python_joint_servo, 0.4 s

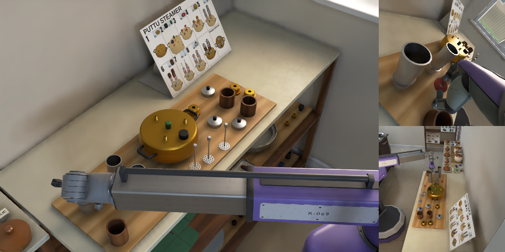R joints -55 86 291 -35 -99 109, 564 553 105, 0 0 -100, 57 -82 0, 9, tips 18 26 104, 18 69 105, 7 32 71, -8 29 65, -17 31 57. Torso joints 700. Base. Camera -201 689 1148, 62 -33 -71, -48 -88 -1
arm.servo_j([-0.966, 1.502, 0.291, -0.605, -1.724, 1.901])
arm.gripper.move(0.009)
arm.move_thumb(0.018, 0.026, 0.104)
arm.move_index(0.018, 0.069, 0.105)
arm.move_middle(0.007, 0.032, 0.071)
arm.move_ring(-0.008, 0.029, 0.065)
arm.move_little(-0.017, 0.031, 0.057)
torso.move(0.700)
base.move(0.000, 0.000, 0.000)

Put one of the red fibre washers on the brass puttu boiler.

arm.servo_j([-0.939, 1.624, 0.277, -0.627, -1.794, 1.785])
arm.gripper.move(0.000)
arm.move_thumb(0.018, 0.030, 0.102)
arm.move_index(0.018, 0.065, 0.103)
arm.move_middle(0.007, 0.033, 0.070)
arm.move_ring(-0.009, 0.029, 0.062)
arm.move_little(-0.016, 0.031, 0.057)
